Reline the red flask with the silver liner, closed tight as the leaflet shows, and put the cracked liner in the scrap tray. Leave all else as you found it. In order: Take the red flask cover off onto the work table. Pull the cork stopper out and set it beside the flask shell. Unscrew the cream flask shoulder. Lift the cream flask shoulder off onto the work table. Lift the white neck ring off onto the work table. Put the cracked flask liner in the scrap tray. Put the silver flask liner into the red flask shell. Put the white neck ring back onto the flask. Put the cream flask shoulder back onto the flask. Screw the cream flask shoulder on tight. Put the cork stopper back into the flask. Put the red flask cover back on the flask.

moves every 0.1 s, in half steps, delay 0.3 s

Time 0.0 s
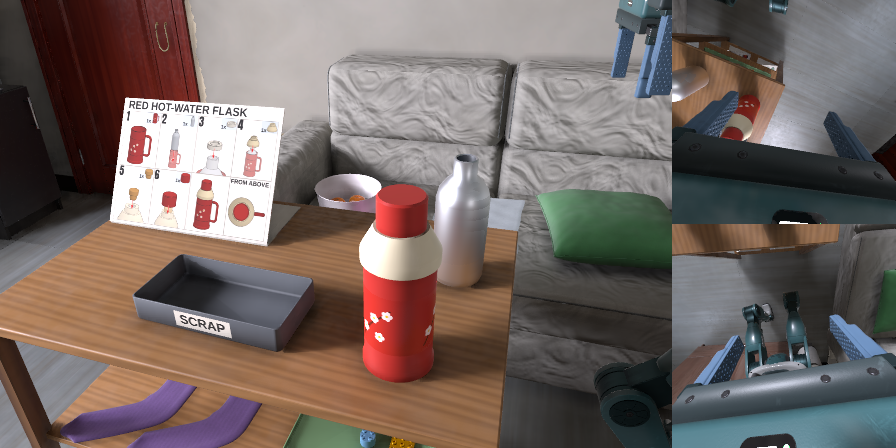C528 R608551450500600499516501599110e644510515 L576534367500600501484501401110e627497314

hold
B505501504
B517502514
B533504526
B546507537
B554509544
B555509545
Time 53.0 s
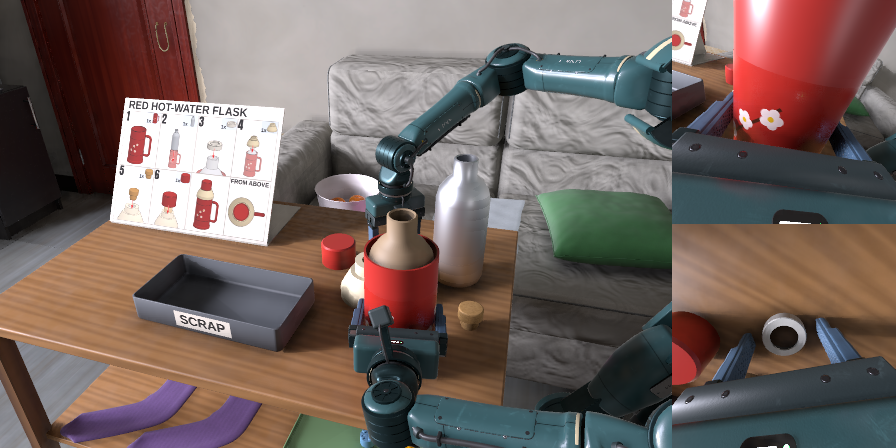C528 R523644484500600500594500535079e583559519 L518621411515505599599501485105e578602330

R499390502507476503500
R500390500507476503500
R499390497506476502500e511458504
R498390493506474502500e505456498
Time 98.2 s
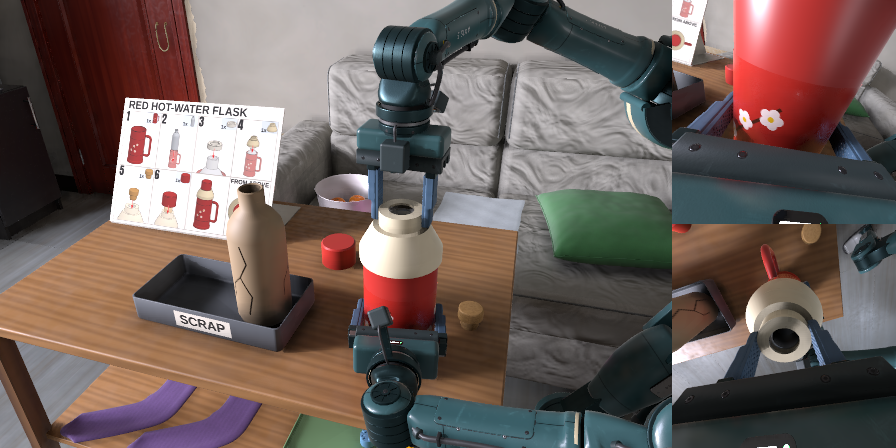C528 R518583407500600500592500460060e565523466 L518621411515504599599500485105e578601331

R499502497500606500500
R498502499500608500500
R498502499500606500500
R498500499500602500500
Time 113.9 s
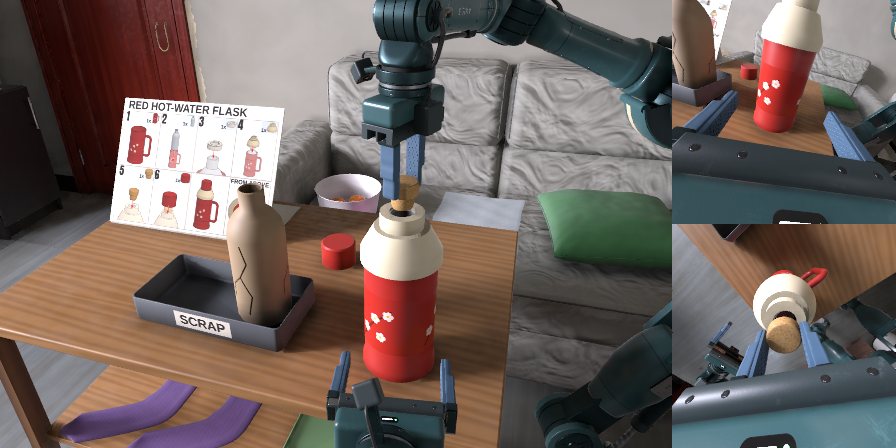C528 R518572406500600500566500575040e564524466 L512612372515505599599501485110e578592316

R501506503
R500512504501498498500
R500520504
R500524500
R500526500
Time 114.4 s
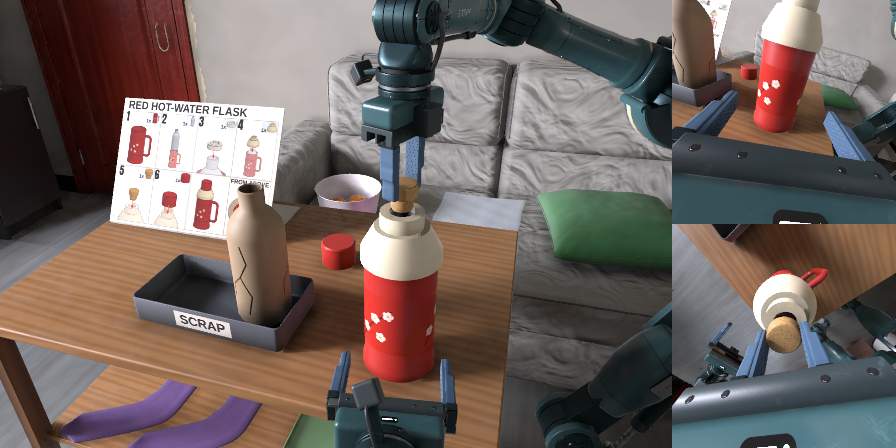C528 R518573406500600500566500575040e564525466 L512612372515505599599501485110e578592316

R500522500
R500518500
R500516500
R500520500
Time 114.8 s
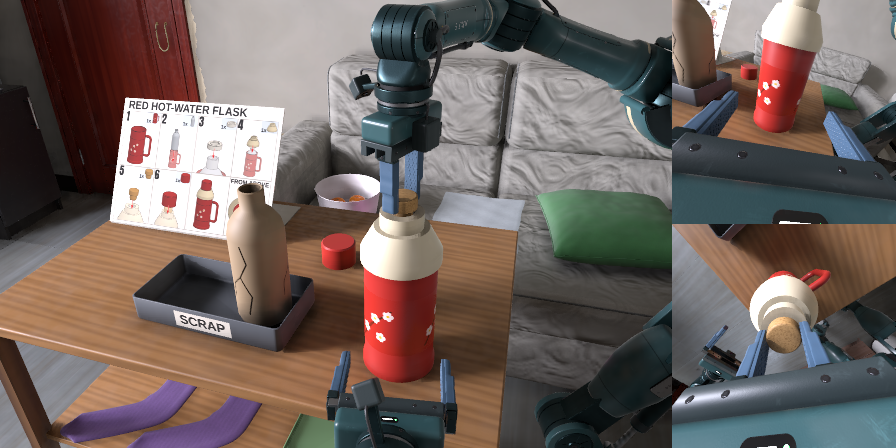C528 R518577407500600500566499576040e563527467 L512612372515505599599501485110e578592316

R500526500
R500528500
R500524500
R500518500
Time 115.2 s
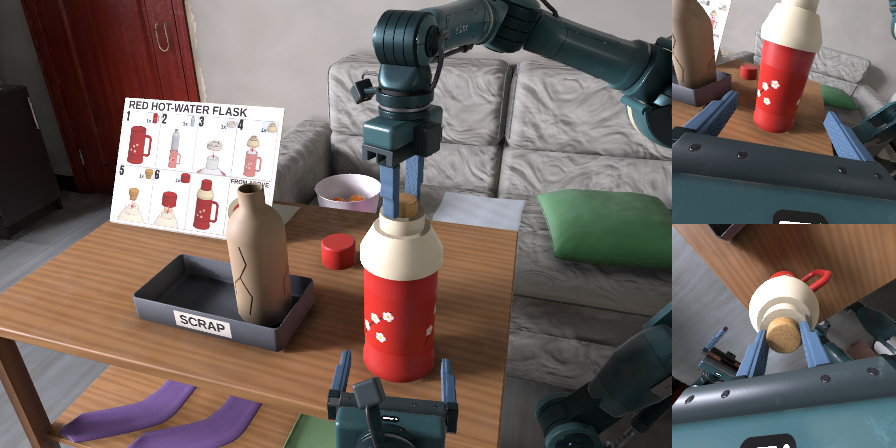C528 R518579407500600500566500575040e563528467 L513611372515505599599501485110e578592316

R500510500
R500500500
R500494500 L498500499
R500492500
hold
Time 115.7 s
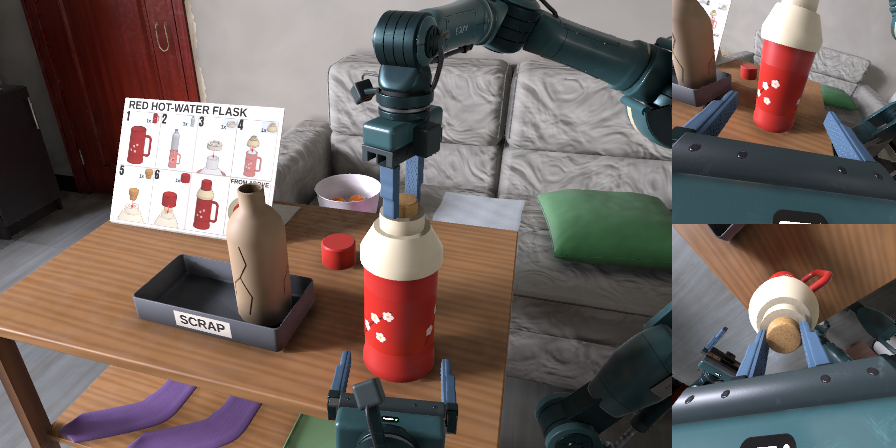C528 R518579407500600500566500575040e563528467 L513612372515505599599501485110e578592316

hold
hold
R500498500
R500502500499500502528
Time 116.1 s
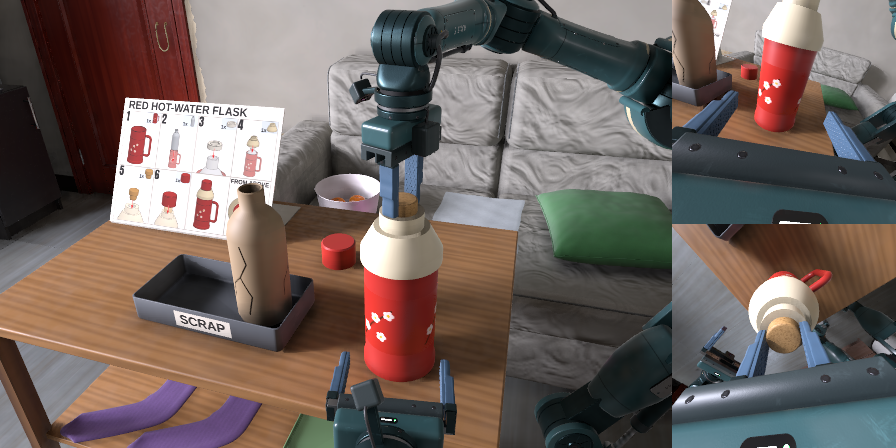C528 R518578407501600500566499576040e563528467 L512612372515505599599500485110e577592316

R500502500
hold
hold
hold
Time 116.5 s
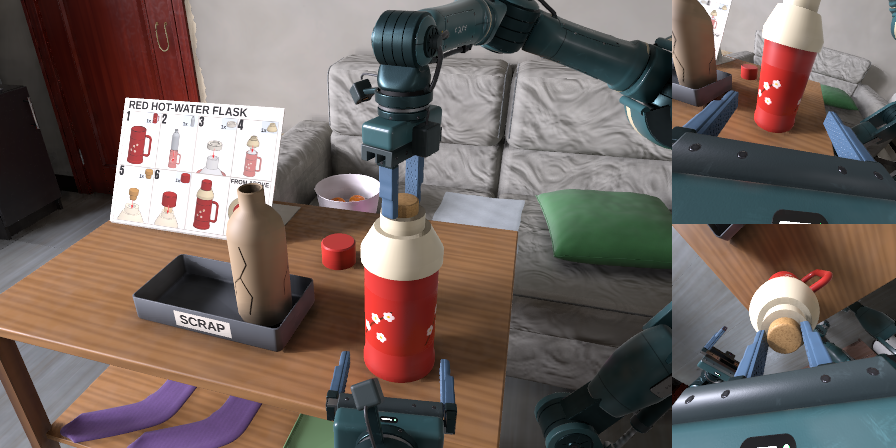C528 R518579407500600500566500576047e563528467 L512612372515505599599501485110e577592316

hold
R500498500
R500478500
R498458506500498500529
R490462532500492500500
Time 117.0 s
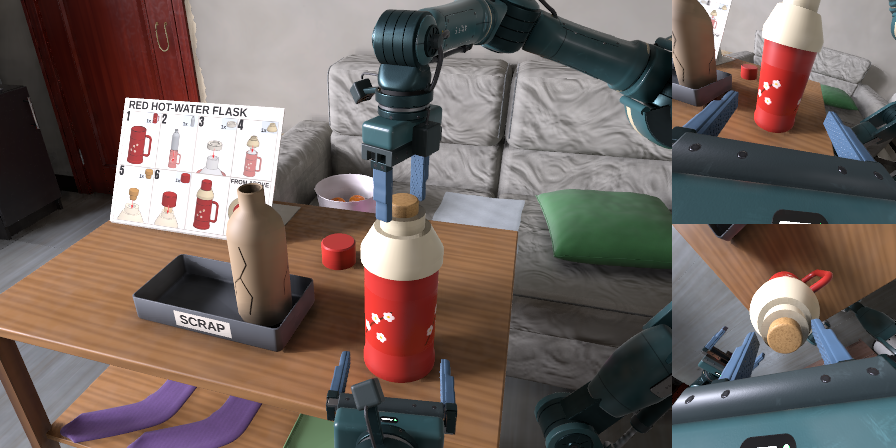C528 R518579407500600500566500576068e563528467 L512612372515505599599501485110e577592316

R480484563500486500500
R472516586499484497500
R470540591501484498500
R467554592500484500500e504524562
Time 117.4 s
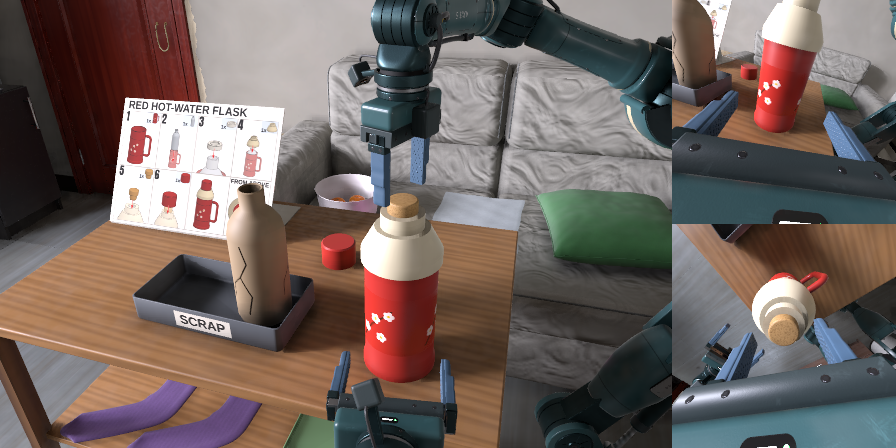C528 R517572409500600500564500577078e564525468 L512612372515505599599501485110e577592316

R466554594500484500500
R467554597500484500500
R468554595500486500500
R468552595500486500500
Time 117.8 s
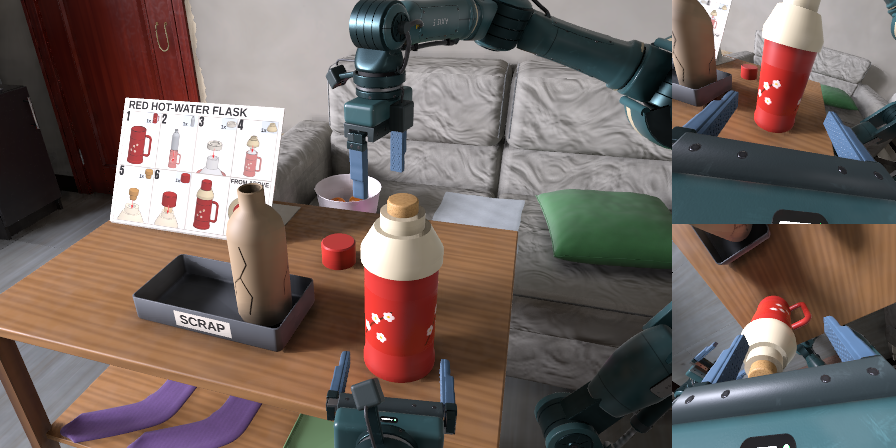C528 R511579428500600500554500584097e564530481 L512612372515505599599501485110e577592316

R468552595500486500500
R466554594500486500500
R467556592502486501500
R471562587502484501500
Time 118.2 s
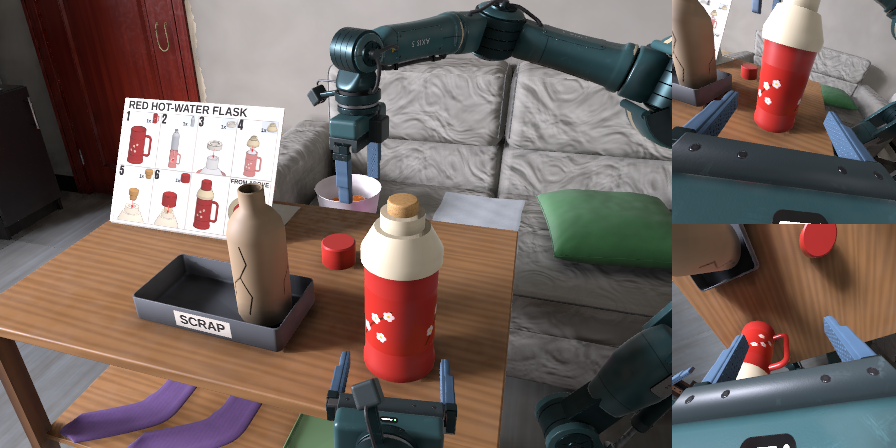C528 R504590448501600500544500590097e566536491 L512612372515505599599501485110e577592316

R473572582500484500500
R478586564500484500500
R483594545499484502500
R491584524499486502500
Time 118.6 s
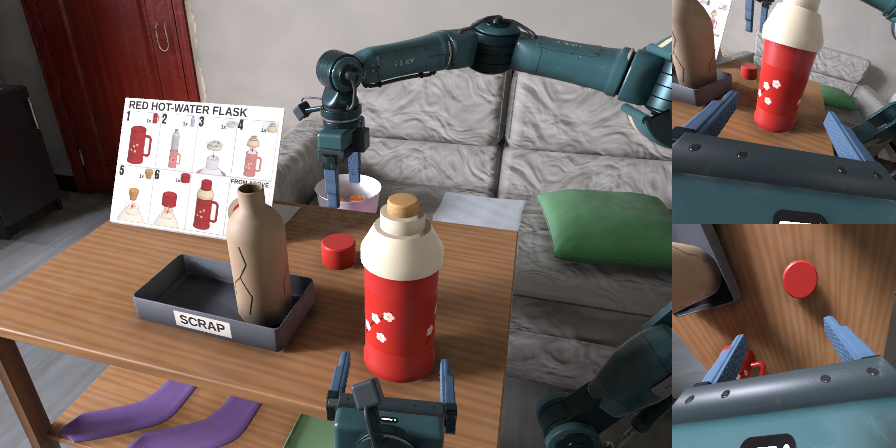C528 R498602468501600500534500594097e567544497 L512612372515505599599501485110e577592316

R496564511502490501500
R497534501
hold
R500500500
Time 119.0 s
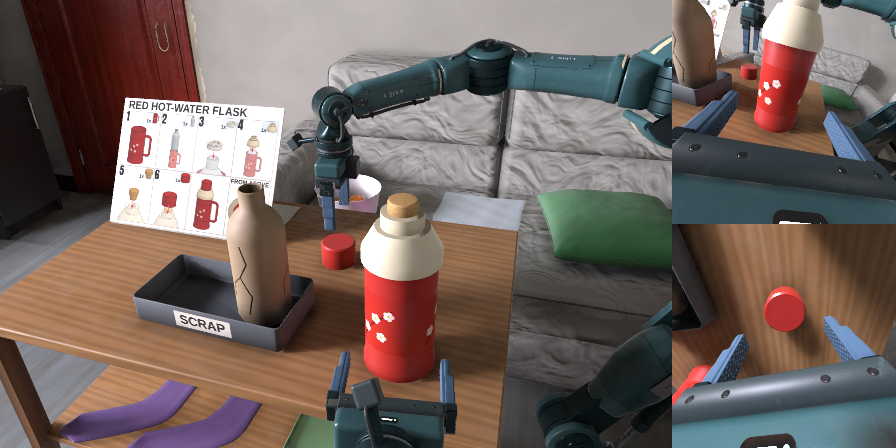C528 R494620478501600499523500597097e566554497 L512612372515505599599501485110e577592316

hold
hold
hold
R501498498
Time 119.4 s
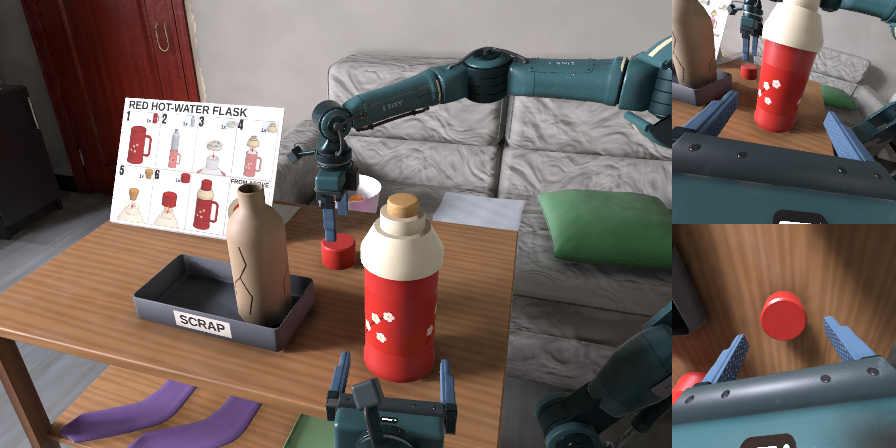C528 R494625478500600500521500598097e566556496 L512612372515505599599501485110e577592316

hold
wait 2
R500522500
R500544500
R500564500
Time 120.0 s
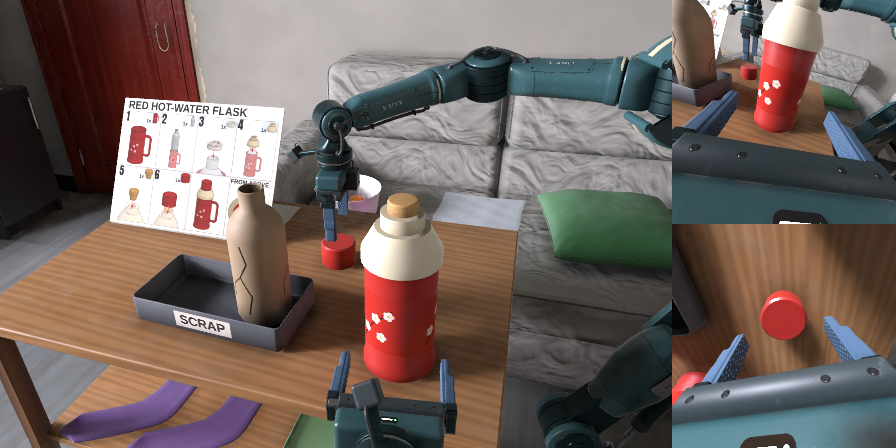C528 R494624478500600500522499598097e566556496 L512612372515505599599501485110e577592316

R497568501
R500560500
R500544500
R500522500499500502500
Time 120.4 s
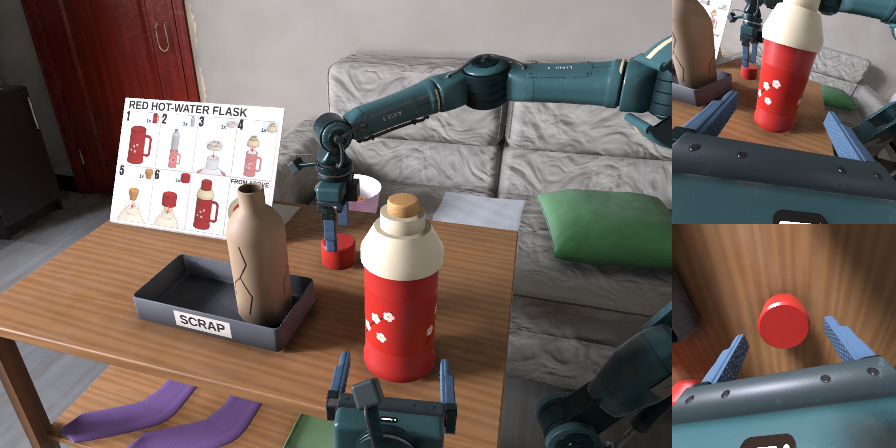C528 R494632478500600500522500598097e565560495 L512612372515505599599501485110e577592316

hold
R500500500
R500500500500500500460
R500500500500500500460
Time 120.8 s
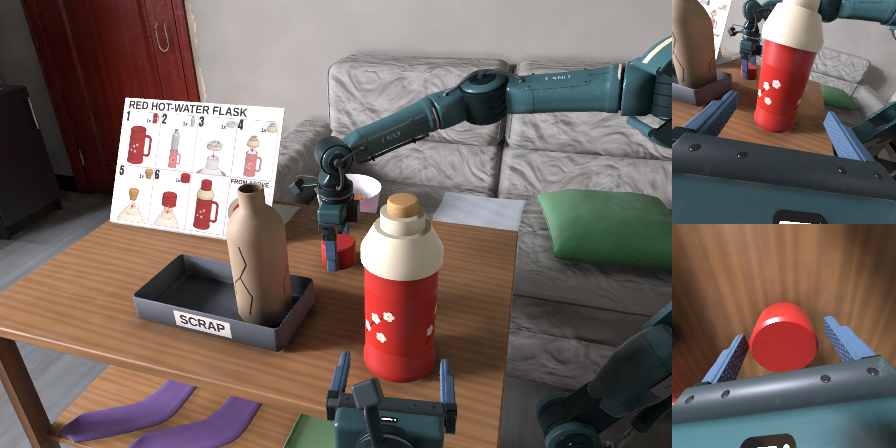C528 R494642478500600500521500598097e565565492 L512612372515505599599501485110e577592316

R500500500500500500460
R500500500500500500460
R500500500500500500460
R500500500500500500490
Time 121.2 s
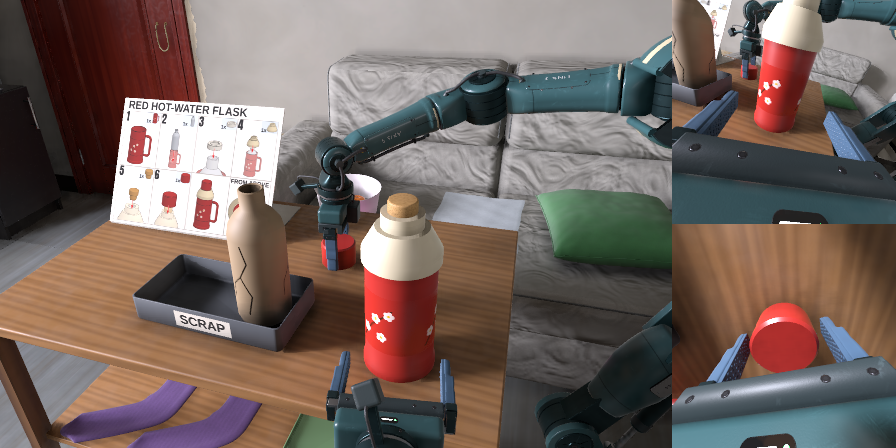C528 R494642478500600500521500598083e565565493 L512612372515505599599501485110e577592316

R500500500500500500490
R500500500500500500490
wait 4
R500476500
R500448500e501466513
R500416500e504450519
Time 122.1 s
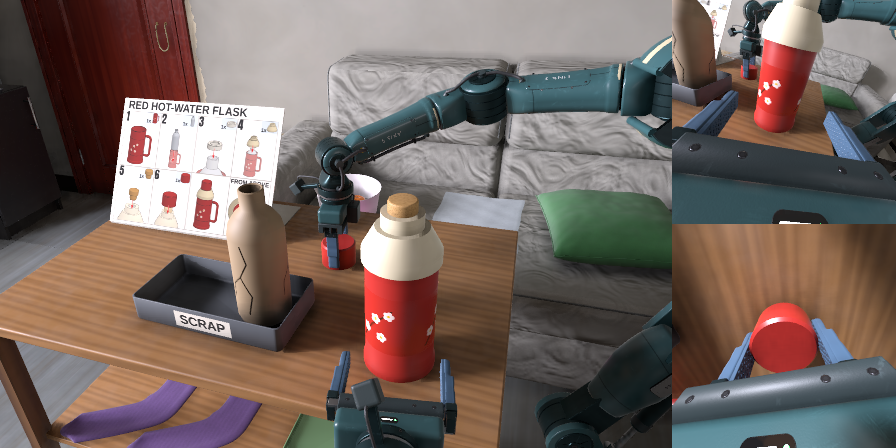C528 R494642478500600500521500598069e565565493 L512612372515505599599501485110e577592316

R500398500e506446519
R500388500e506442513
R503386499
R503388493
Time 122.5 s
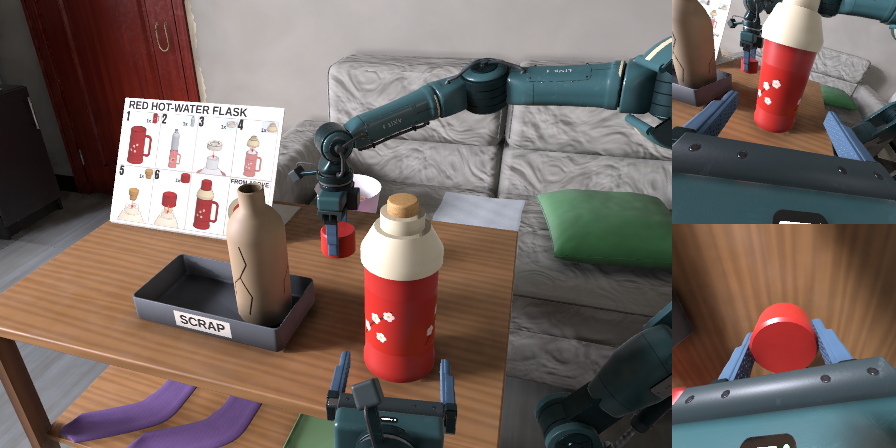C528 R494632478500600500521500598069e565559495 L512612372515505599599501485110e577592316

R506390483
R512396468
R516402453
R523414434
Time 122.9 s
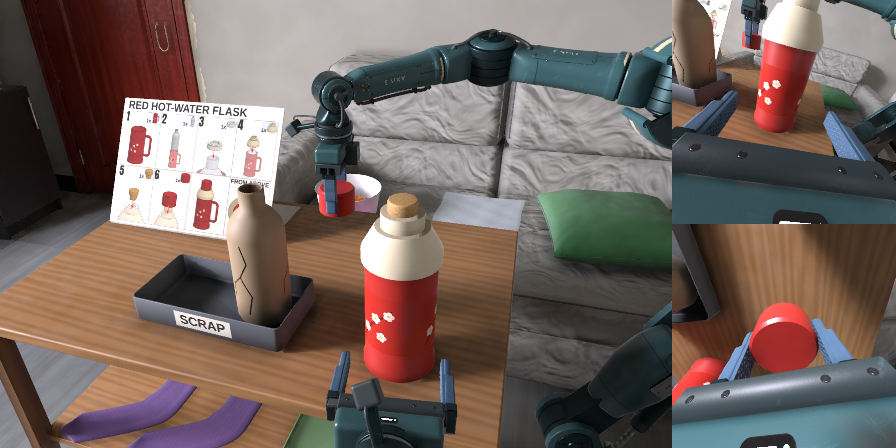C528 R494609478499600500522500598069e567547498 L512612372515505599599501485110e577592316

R528428421
R530442409
R533454403
R534462400e495470464
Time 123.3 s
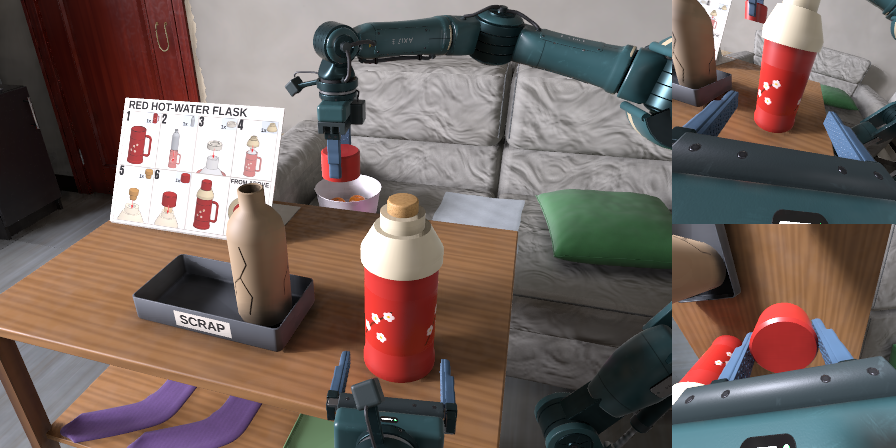C528 R497588468500600500522500598069e568538496 L512612372515505599599501485110e577592316

R534464400e495470457
R534464400
R537466398
R537464398
